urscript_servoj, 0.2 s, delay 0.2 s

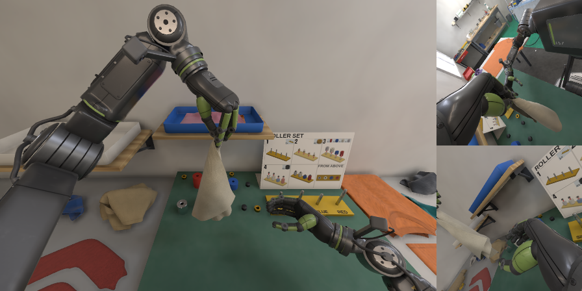R joints -17 51 5 128 -67 30 -154, 373 -156 226, 0 99 -11, 100 0 3, 44, tips 15 18 124, 21 76 125, 4 76 125, -12 77 122, -28 79 109. L joints 102 14 -54 73 120 -104 -40, 406 3 448, 1 -1 -100, 45 89 0, 0, tips 14 -51 121, 23 -52 126, 3 -48 126, -13 -47 122, -27 -49 109. Torso joints 470. Base. Head 0 32. Camera 111 -1 613, 85 0 -52, 0 -100 0
servoj([-0.2907, 0.8930, 0.0868, 2.2403, -1.1778, 0.5281, -2.6912]) # right
rq_move(139) # right
set_thumb([0.015, 0.018, 0.124]) # right
set_index([0.021, 0.076, 0.125]) # right
set_middle([0.004, 0.076, 0.125]) # right
set_ring([-0.012, 0.077, 0.122]) # right
set_little([-0.028, 0.079, 0.109]) # right
servoj([1.7759, 0.2483, -0.9442, 1.2732, 2.1030, -1.8100, -0.7055]) # left
rq_move(255) # left
set_thumb([0.014, -0.051, 0.121]) # left
set_index([0.023, -0.052, 0.126]) # left
set_middle([0.003, -0.048, 0.126]) # left
set_ring([-0.013, -0.047, 0.122]) # left
set_little([-0.027, -0.049, 0.109]) # left
set_torso([0.470])
set_base([0.000, 0.000, 0.0000])
set_head([0.0026, 0.5501])

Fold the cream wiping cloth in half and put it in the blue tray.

servoj([-0.3148, 0.8816, 0.0938, 2.2396, -1.1697, 0.5349, -2.7011]) # right
rq_move(140) # right
set_thumb([0.016, 0.018, 0.124]) # right
set_index([0.021, 0.077, 0.125]) # right
set_ring([-0.013, 0.077, 0.122]) # right
set_little([-0.028, 0.080, 0.109]) # right
servoj([1.8295, 0.1867, -1.0620, 1.1345, 2.2408, -1.8977, -1.0019]) # left
set_thumb([0.021, -0.084, 0.098]) # left
set_index([0.017, -0.023, 0.111]) # left
set_middle([0.006, -0.034, 0.118]) # left
set_ring([-0.013, -0.048, 0.122]) # left
set_little([-0.028, -0.050, 0.109]) # left
set_base([0.000, 0.000, 0.0001])
set_head([0.0055, 0.5508])
